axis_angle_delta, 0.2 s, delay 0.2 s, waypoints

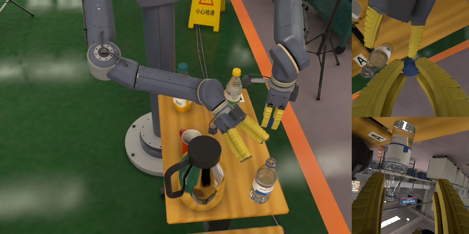R 814 36 914, 82 35 -45, -44 89 -11, 88. L 790 83 1004, 0 0 -100, -77 64 0, 19. Camera 1293 -417 1731, -63 24 -74, 37 93 -1

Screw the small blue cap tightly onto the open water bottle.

right position: 2.0 -1.9 -1.7; rotation: 0.54 -0.26 -0.80 13.9; gripper: 8.7
left position: -0.2 0.2 1.8; rotation: 0.00 0.01 1.00 43.4; gripper: 1.6
